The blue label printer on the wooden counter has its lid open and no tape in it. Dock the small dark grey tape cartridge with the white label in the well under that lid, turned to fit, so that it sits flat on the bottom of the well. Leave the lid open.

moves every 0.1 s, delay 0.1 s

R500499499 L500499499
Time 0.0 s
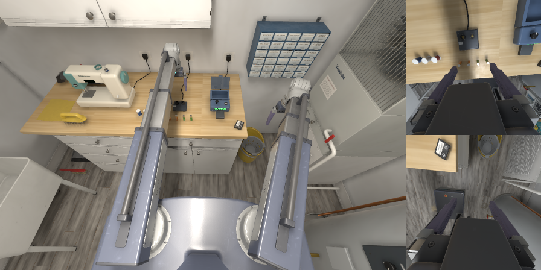C557 R597674378500600500600500497080e587611355 L464674442500600500600500497080e463611417

R498499501502499500500 L500499495502500500500
R496499504506497500500 L500499489505500500500
R493498508511494500500 L499498480510500499500
R491496511515491500500 L499496472515500499500
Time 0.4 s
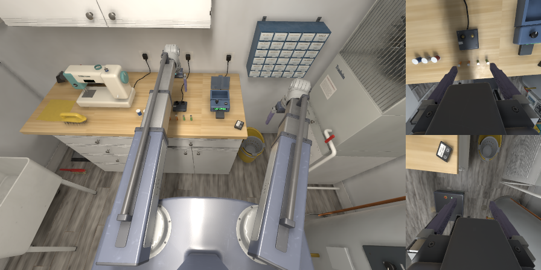C557 R596674380500600507600500501080e586611352 L464674439500600506600500497080e463611410

R489493514517489501500 L498493466517500499500
R487491515518488502500 L499491465518500500500
R485490517517487503500 L499489465518500500500
R484489518516486503500 L499487466518500500500
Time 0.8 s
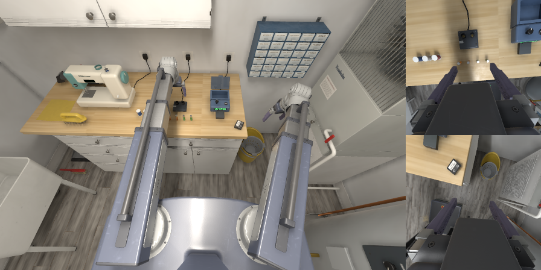C557 R591671386495596529599500517080e584611345 L464671426501596529600500497080e462611383

R482488519514484503500 L499486468516500499500
R480489519512483503500 L499487473514500499500
R478491520508481503500 L499488479511500500500
R477493521506480503500 L499491484509500500500
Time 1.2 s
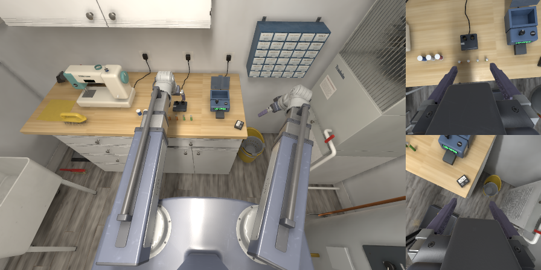C557 R583667394483590541592500539080e584611345 L463666415501588548600500497080e462611361

R476495521504479502500 L500494490505500500500
R476495520504479502500
R476494520503479503500
R477493520504480504500
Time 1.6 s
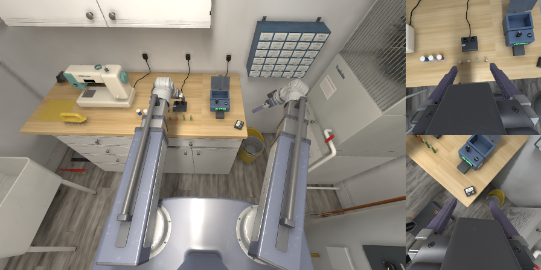C557 R574666402469587539578500563080e584611354 L463665413501586552600500497080e462611355

R477492520504480504500
R476491519504479505500
R478491517503481505500
R482492514503484504500
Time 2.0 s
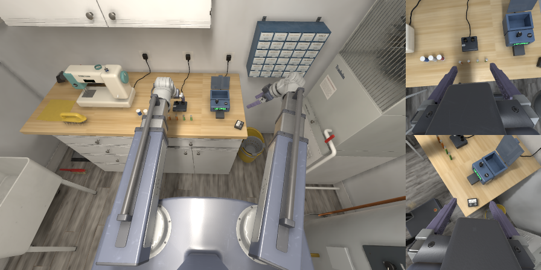C557 R565663409454582532558500582080e585611366 L463665413501586551600500497080e462611356

R486493510503488503500
R489494507502491503500
R493496505501494502500
hold
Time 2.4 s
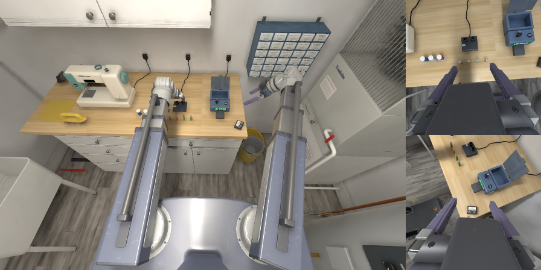C557 R561661413447580528546500589080e586611372 L463665413501586551600500497080e462611356

hold
hold
hold
hold
L499499499
R500499499
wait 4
R499502500e501503500 L500502500e500503500
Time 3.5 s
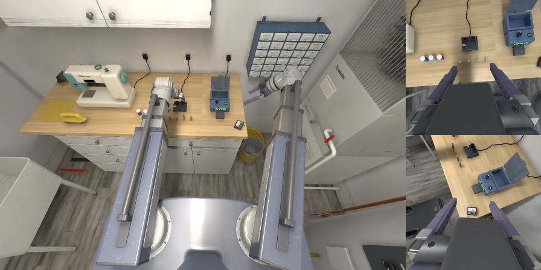C557 R561661413446580528546500589080e586611372 L463665413501586551600500497080e461611355

R499506499e500508500 L500507500e500508500
R499512499e501514500 L500513500e500514499
R500518500e501519500 L500518500e500519499
R500523500e500522501 L500523499e500522500
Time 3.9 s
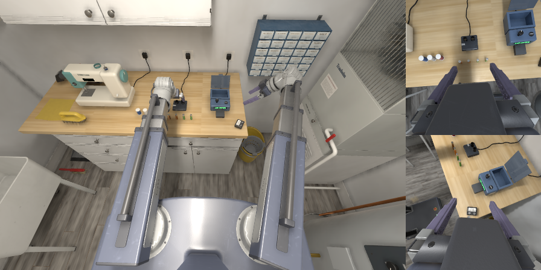C557 R561661413446580528546500589080e586611372 L463665413501586551600500497080e461611356

R500528500e499525502 L499528499e500525502
R500530499e497525502 L499531499e500525504
R500530500e498525502 L499530500e500525504
R499528500e499525501 L500528500e500525501
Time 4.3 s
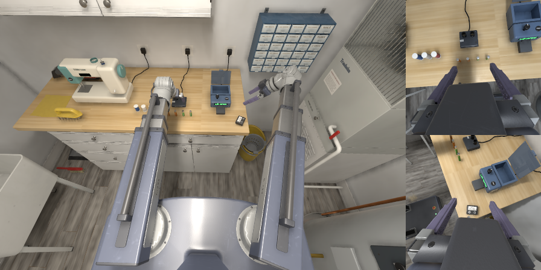C557 R561662413448581527546500589080e585611372 L463666413501587550600500497080e461611356

R499528500e500525501 L500529500e500525501
R500527499e500525500 L500528499e500525500
R500527499e501525500 L500528499e500525500
R500527499e501525500 L500527499e500525499
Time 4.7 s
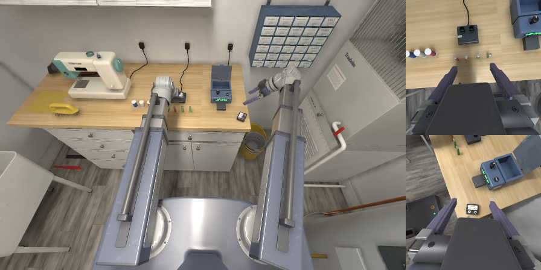C557 R561662413448581527546500589080e585611372 L463666413501587550600500497080e461611356

R500527500e500525501 L500527500e500525500
R500527500501500502500e501525501 L500527500e500525500
R500528500e500525501 L500528500e500525501
R500527499e500525500 L500528499e500525500
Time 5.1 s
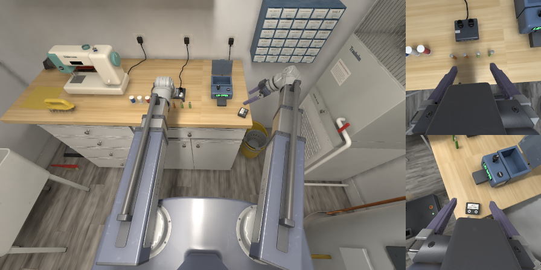C557 R561662413447581527546500589080e585611372 L463666413501587550600500497080e462611356

R499527499e500525500 L499528499e500525501
R500527499e500525500 L499528499e500525500
R500528500e499525501 L499528500e500525501
R500527500e500524501 L500528500e500524501
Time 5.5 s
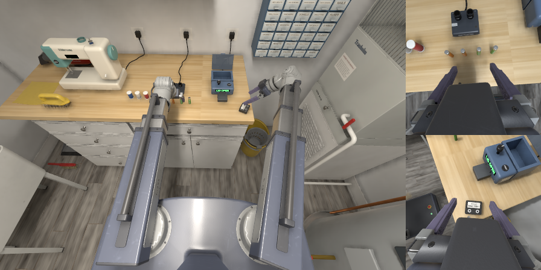C557 R561662413447581527546500589080e585611372 L463666413501587550600500497080e461611356

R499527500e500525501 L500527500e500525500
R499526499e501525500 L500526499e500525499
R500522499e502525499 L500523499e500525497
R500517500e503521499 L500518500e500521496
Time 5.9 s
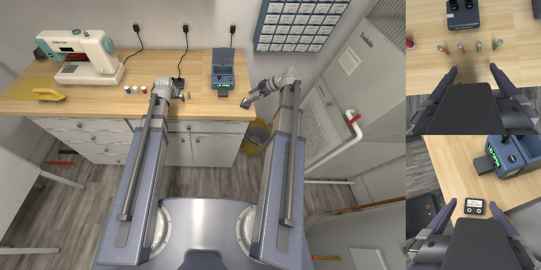C557 R561661413447580528546500589080e586611372 L463665413501586551600500497080e461611356

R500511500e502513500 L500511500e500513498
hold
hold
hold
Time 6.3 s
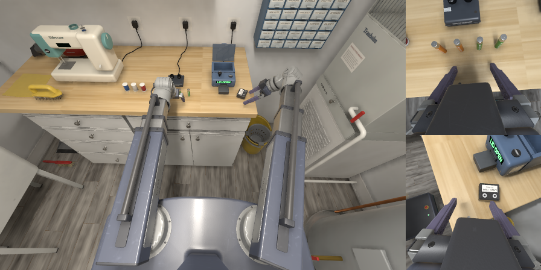C557 R561661413446580528546500589080e586611372 L463665413501586551600500497080e461611355

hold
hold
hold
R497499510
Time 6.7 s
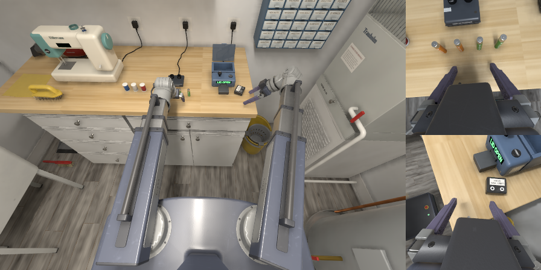C557 R561661413446580528546500589080e586611372 L463665413501586551600500497080e461611355

R494499522500499500500
R490499538
R488499546500499500500
R488499543500499500500
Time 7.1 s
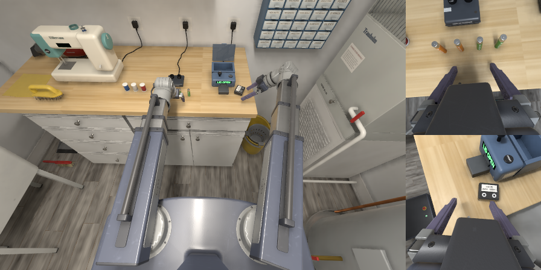C557 R558661425446580527545500589080e584611384 L463665413501586551600500497080e461611355

R491499533
R495499518
hold
hold
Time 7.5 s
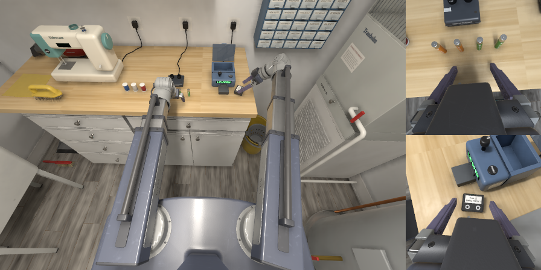C557 R555661434446580526544500590080e582611393 L463665413501586551600500497080e461611355

hold
hold
R500502500499500498500
R499505500498500496500
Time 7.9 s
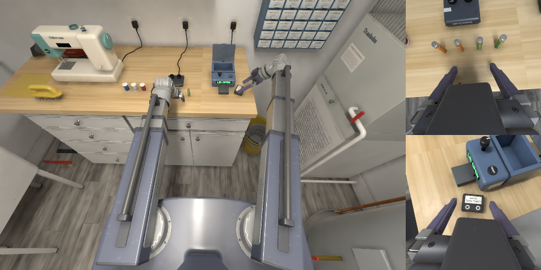C557 R555662434446580526544500590080e582611393 L463665413501586551600500497080e461611355

R498509500497500493500
R498512500496500490500
R498512500495500490500
R498509501496500491500
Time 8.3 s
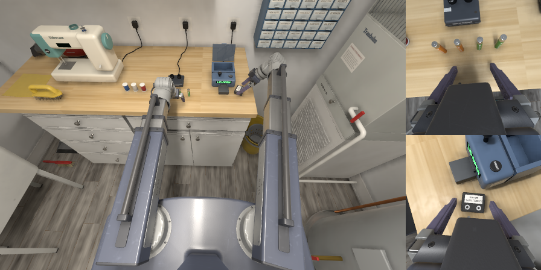C557 R555666434456587522544500590080e577611396 L463665413501586551600500497080e461611355

R499506500497500494500
R498504500498500495474
R499503500
R499501500499500498500
